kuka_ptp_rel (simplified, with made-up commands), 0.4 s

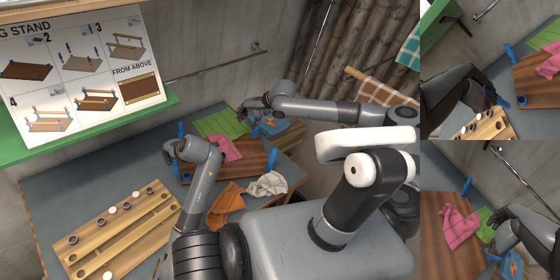R joints 82 62 -85 101 76 -42 29, 659 -106 991, 1 0 -100, 82 57 1, 46, tips 17 16 123, 26 78 124, 6 78 124, -15 78 121. L joints 12 13 -21 125 -15 -101 42, 526 204 964, 8 4 -100, -92 -39 -9, 11, tips 16 -31 123, 24 -56 125, 6 -60 125, -13 -52 121. Torso joints 658. Base. Camera -116 283 1730, 67 -20 -71, -23 -97 7

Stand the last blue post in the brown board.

R: PTP_REL {A1 0.08, A2 0.08, A3 0.05, A4 0.09, A5 0.08, A6 -0.08, A7 -0.01}
R: GRIP(45.8)
L: PTP_REL {A1 4.83, A2 1.23, A3 -5.08, A4 -5.78, A5 1.01, A6 0.20, A7 6.62}
L: GRIP(0.0)
L: SET_thumb({thumb_x 0.8, thumb_y 0.3, thumb_z 0.0})
L: SET_index({index_x 0.0, index_y 0.2, index_z 0.2})
L: SET_middle({middle_x 0.0, middle_y 0.9, middle_z -0.9})
SET_torso({t1 -0.9})
